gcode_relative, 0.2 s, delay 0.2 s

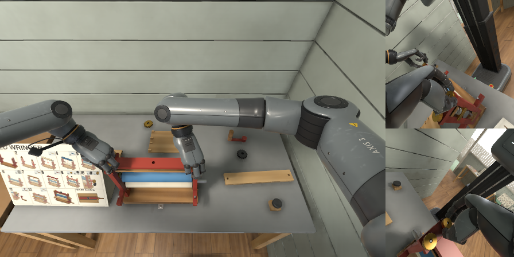R 423 -6 288, 0 0 -100, -93 -36 0, 23, tips 17 27 123, 25 67 124, 6 67 124, -13 40 66. L 420 294 287, 1 0 -100, 35 94 0, 14, tips 19 -32 123, 25 -62 123, 6 -64 124, -13 -40 59. Base. Head 0 50. Camera 126 2 850, 64 0 -77, 0 -100 0

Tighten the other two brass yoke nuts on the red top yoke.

T1 G91 G1 X-0.1 Y-0.3 Z0.0 A0.1 B0.0 C-18.7 S16.4
T1 M100 (index) -0.1 1.7 0.2
T1 M100 (middle) 0.0 -1.9 -0.3
T2 G91 G1 X0.5 Y1.4 Z0.5 A0.1 B-0.1 C-20.2 S0.2
T2 M100 (thumb) -1.0 0.1 -0.2
T2 M100 (index) 0.9 -1.3 0.4
T2 M100 (middle) 0.0 -1.0 0.6
